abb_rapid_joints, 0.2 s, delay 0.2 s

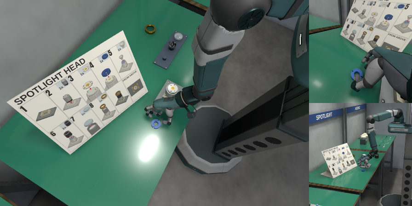R joints -38 92 103 -62 45, 389 300 38, -3 52 -85, 100 6 1, 29, tips 16 16 107, 16 77 108, 6 44 74. Torso joints 908. Camera 345 534 757, 11 -39 -92, -89 -45 8
MoveAbsJ [-37.8,92.3,102.9,-62.4,45.1], vmax, fine, tool0;
g_MoveTo 28.9;
Set_thumb [16.5,16.4,107.0];
Set_index [16.0,77.0,107.9];
Set_middle [6.2,43.5,73.8];
Set_torso [907.5];

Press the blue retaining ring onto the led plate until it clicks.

MoveAbsJ [-38.4,95.5,98.9,-62.1,46.1], vmax, fine, tool0;
g_MoveTo 28.6;
Set_thumb [16.4,16.4,106.9];
Set_index [15.6,77.1,107.9];
Set_middle [6.3,43.5,73.9];
